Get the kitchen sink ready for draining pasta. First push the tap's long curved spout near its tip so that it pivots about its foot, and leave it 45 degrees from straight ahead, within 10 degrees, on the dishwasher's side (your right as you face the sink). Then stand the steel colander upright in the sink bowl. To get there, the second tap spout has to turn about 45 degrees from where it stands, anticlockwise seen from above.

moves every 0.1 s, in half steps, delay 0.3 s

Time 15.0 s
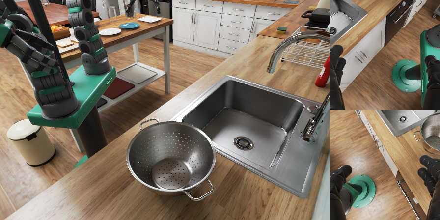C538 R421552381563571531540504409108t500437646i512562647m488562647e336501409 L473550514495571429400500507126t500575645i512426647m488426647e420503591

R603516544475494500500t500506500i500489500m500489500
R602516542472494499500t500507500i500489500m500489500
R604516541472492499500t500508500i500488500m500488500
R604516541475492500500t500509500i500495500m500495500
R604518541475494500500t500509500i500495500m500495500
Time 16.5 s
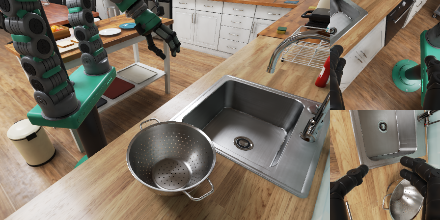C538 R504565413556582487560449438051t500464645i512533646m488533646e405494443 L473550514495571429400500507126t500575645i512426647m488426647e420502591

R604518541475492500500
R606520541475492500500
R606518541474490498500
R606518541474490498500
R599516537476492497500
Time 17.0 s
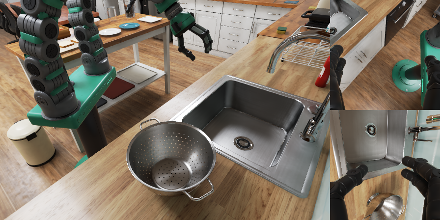C538 R532570423556578472565438456054t500464645i512535646m488535646e430504459 L473550514495571429400500507126t500575645i512426647m488426647e420502591

R592520529478492499500
R585518520480492498500
R577518508485492499500
R571518500489494497500
R571516491489494497500e565552466
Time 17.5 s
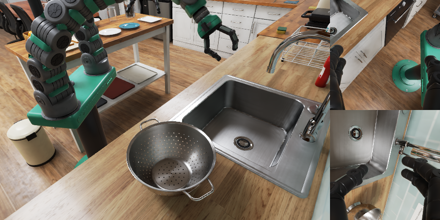C538 R558574432557571459568431475054t500464645i512535646m488535646e453520465 L473550514495571429400500507126t500575645i512426647m488426647e420502591

R573516480491494499500e566544472
R576520469491496499500e570544475
R574520457e566540478
R568524446495498497500e562540477
R555518448e549538475
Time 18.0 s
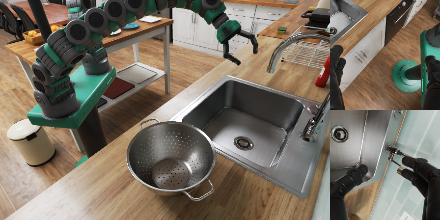C538 R577578430559567454569429486054t500464645i512535646m488535646e472536456 L473550514495570429400500507126t500575645i512426647m488426647e420503592

R539512458e535538478
R520508472497500499500
L500500500
hold
hold
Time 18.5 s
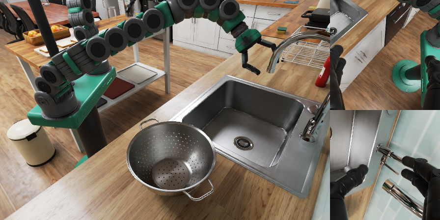C538 R592583419559565453569429488054t500464645i512535646m488535646e487548449 L473550514495570429400500507126t500575645i512426647m488426647e420503591

R499500498 L500500500
hold
hold
R499500498
hold
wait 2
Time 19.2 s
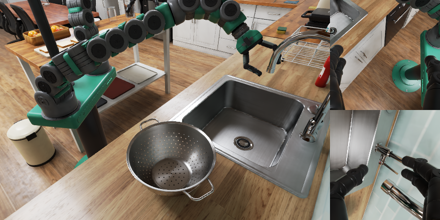C538 R592583418560565452569428489054t500464645i512535646m488535646e488549449 L473550514495570429400500507126t500575645i512426647m488426647e420503591

R487498485
R473498469500498500500
R465498457500492500500
R462500454500488500500
R460502448503486501500
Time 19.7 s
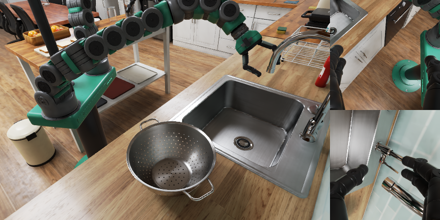C538 R590582416560564452568428489054t500464645i512535646m488535646e487546448 L473550514495570429400500507126t500575645i512426647m488426647e420503591

R462500447503486501500
R465500446501486502500m500499500
R471498444501486502500
R475502443501486502500m500498500
R479498442500486500500
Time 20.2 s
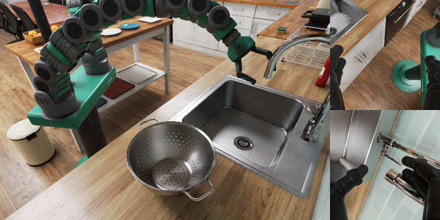C538 R580583402565564460569428497054t500464645i512535646m488536647e474532441 L473550514494570429400499507126t500575645i512426647m488426647e420503592

R482500441500486500500m500497500
R486500439500486500500
R491500446500488500500
R494500456500490500500
R496500474
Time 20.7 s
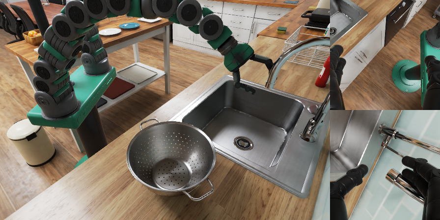C538 R575583387570565469569428506054t500464645i512535646m488536647e466526427 L473550514495570429400500507126t500575645i512426647m488426647e420503592

hold
Rm500497499
hold
hold
Rm500499500
R488498502
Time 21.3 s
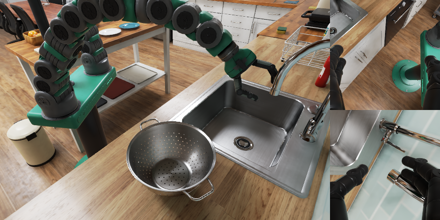C538 R574583380571565473569428510053t500464645i512535646m488534646e464526417 L473550514495570429400500507126t500575645i512426647m488426647e420503591

R468498506
R444496508
R417496511503500501500m500501500
R401492505505502503500
R396498492506504504500
R393500483508506506500m500501500
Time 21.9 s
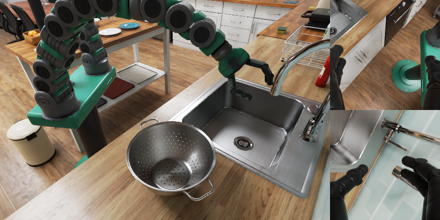C538 R567583381572564472569428511053t500464645i512535646m488533646e458522418 L473550514494570429400500507126t500575645i512426647m488426647e420503591

R396498471511506507500
R400498464513508508500
R398500460513508508500
R401502461511508507500
R399500462511508507500
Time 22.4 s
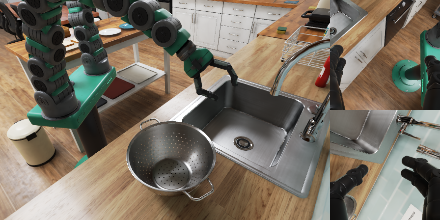C538 R540582378570566473570429504054t500464645i512535646m488534646e436511416 L473550514494570429400499507126t500575645i512426647m488426647e420503592

R396500461513510508500
R398500460513510508500
R398500460511508507500
R398500460511508507500
R401502461513508508500
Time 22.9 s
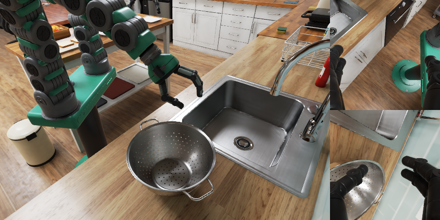C538 R512582368564572475573432491054t500464645i512535646m488534646e414506408 L473550514494570429400500507126t500575645i512426647m488426647e420503592

R398500460513510506500
R401506461511510507500
R409518461511508507500
R432530468508506506500
R464538480506504504500
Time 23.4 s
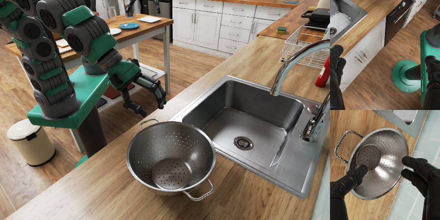C538 R485582358559577477575437479054t500464645i512535646m488535646e391505401 L473550514494570429400499507126t500575645i512426647m488426647e420503592

R487532492
R497516497
hold
hold
hold
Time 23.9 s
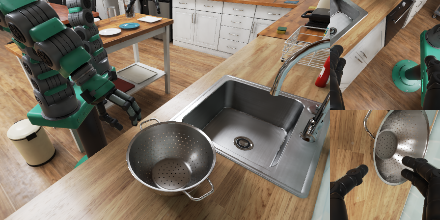C538 R470589351556580479575441472054t500464645i512535646m488535646e382508395 L473550514495570429400500507126t500575645i512426647m488426647e420503592

hold
hold
R501502502
hold
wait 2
R505520496t500505500i500495500m500495500
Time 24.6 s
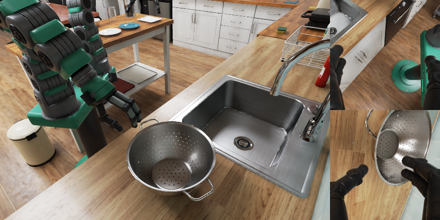C538 R470590351555581479576441472054t500464645i512535646m488535646e382508395 L473550514495570429400500507126t500575645i512426647m488426647e420503591

R510540492
R513556487t500505500i500495500
R515562487t500505500i500495500m500495500
R515562489t500505500i500495500m500495500
R518558490t500504500i500495500
R516556492t500505500i500495500m500496500
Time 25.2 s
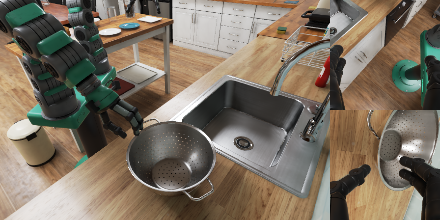C538 R472598350555581480576441472045t500468645i512531646m488530646e385511392 L473550514495570429400500507126t500575645i512426647m488426647e420503592

R519552494t500504500i500495500m500496500
R519542494t500504500i500495500m500496500
R515534495t500504500i500495500m500496500
R508520497t500504500i500495500m500496500
R503508501t500504500i500495500m500496500
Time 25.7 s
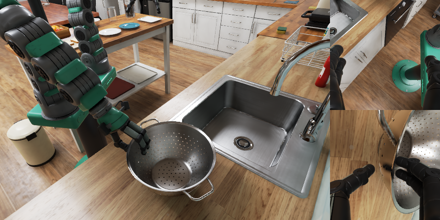C538 R477613347555581480576441472031t500475645i512523646m488524646e393519385 L473550514495570429400500507126t500575645i512426647m488426647e420503591

Rt500504500i500495500m500496500
R500500500t500504500i500495500m500496500
Rt500504500i500495500m500496500
Rt500504500i500495500m500496500
Rt500504500i500495500m500496500
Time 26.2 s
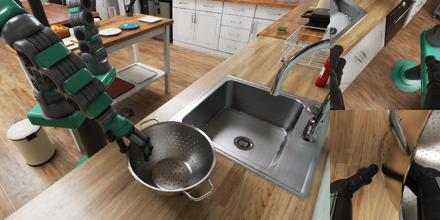C538 R479618347555581479576441472019t500481645i512516646m488518646e397522383 L473550514495570429400500507126t500575645i512426647m488426647e420503591

Rt500504500i500495500m500496500
Rt500499500i500495500m500496500
Ri500495500m500496500
R500498500m500496500
R500488500i500499500m500495500
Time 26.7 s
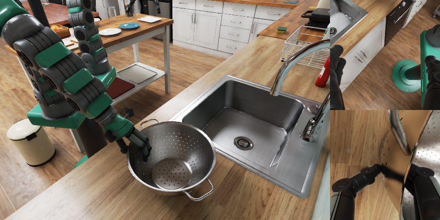C538 R479618347555581479576441472007t500486646i512509647m488513646e397522383 L473550514495570429400500507126t500575645i512426647m488426647e420503591

R500474500m500495500
R500458500499500498500t500504498i500496498m500498499
R500450500t500516493i500488494m500491495
R500456500499500498500t500525487i500481490m500485491
R500466500t500527485i500477487m500482490
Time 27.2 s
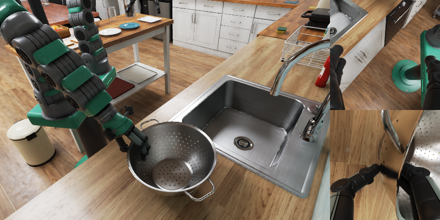C538 R479615347555581479576441472005t500484646i512505647m488506647e396520384 L473550514495570429400500507126t500575645i512426647m488426647e420503591

R501478497t500525487
Rt500524487
R500498500i500477486m500481489
hold
R498500501
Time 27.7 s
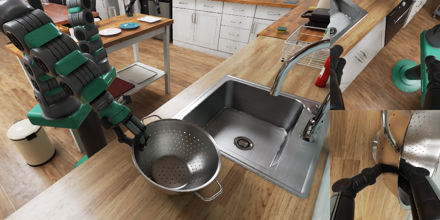C538 R479606347556580479575440472000t500489644i512504646m488505645e393516387 L473550514495570429400500507126t500575645i512426647m488426647e420503591

R494506502
R491514503
R486520502500500500500
R486520502
R489520504
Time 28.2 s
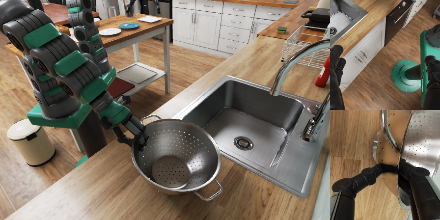C538 R478607347556580479575440472000t500489644i512504646m488505645e393516387 L473550514495570429400500507126t500575645i512426647m488426647e420503591

R489518504501500502500
R491512503
hold
hold
hold
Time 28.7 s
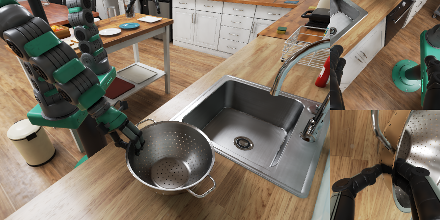C538 R475612348555581479575441472000t500489644i512504646m488504645e392518386 L473550514495570429400500507126t500575645i512426647m488426647e420503591

Rt500513494i500487493m500490495
R500502500t500501500i500499500m500499500
Rt500499500i500501500m500501500
Rt500499500i500501500m500501500
Rt500498499i500501499m500502499
Rt500498500i500502500m500502500
Rt500493501i500510500m500510501
Rt500492501i500512500m500510501
Rt500495501i500509500
Rt500499501
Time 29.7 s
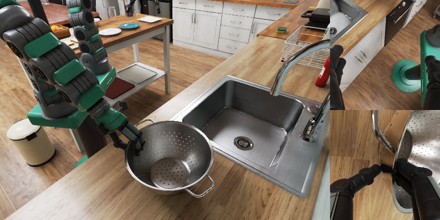C538 R475612348555581479576441472005t500485644i512507646m488508645e392518386 L473550514495570429400500507126t500575645i512426647m488426647e420503591

Rt500502501
R502502499m500501500
R504506501
R508516499
R509522497
